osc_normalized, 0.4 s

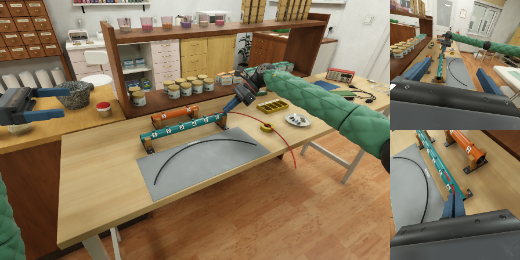R 909 123 930, -32 64 -70, 90 43 -1, 3. L 489 498 1110, 61 -79 -7, -79 -61 -5, 110. Camera 146 31 1340, 79 24 -56, 29 -96 0

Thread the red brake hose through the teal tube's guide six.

[-0.007, 0.008, -0.002, 0.001, -0.006, 0.007, 1.00, 0.000, 0.001, 0.000, 0.000, 0.000, 0.000, -1.00]
